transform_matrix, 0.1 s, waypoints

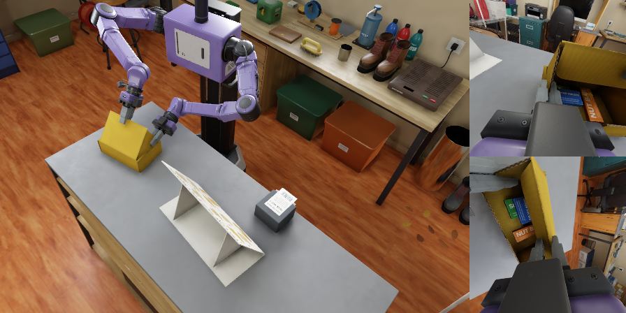R 580 -31 989, 60 0 -80, 80 0 60, 19. L 569 94 919, 96 -1 -29, -1 -100 -1, 6. Base. Camera 1330 909 2065, -59 -31 -75, -52 85 6
right matrix: 0.002 0.804 0.595 0.580 1.000 -0.003 0.002 -0.031 0.004 0.595 -0.804 0.989; gripper: 0.019
left matrix: 0.290 -0.014 0.957 0.569 -0.013 -1.000 -0.010 0.094 0.957 -0.010 -0.290 0.919; gripper: 0.006
base: 0.000 0.000 0.000

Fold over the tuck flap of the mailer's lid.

right matrix: 0.005 0.813 0.582 0.580 1.000 -0.007 0.000 -0.031 0.004 0.582 -0.813 0.987; gripper: 0.017
left matrix: 0.292 -0.014 0.956 0.569 -0.013 -1.000 -0.010 0.094 0.956 -0.010 -0.292 0.920; gripper: 0.003
base: 0.000 0.000 -0.001
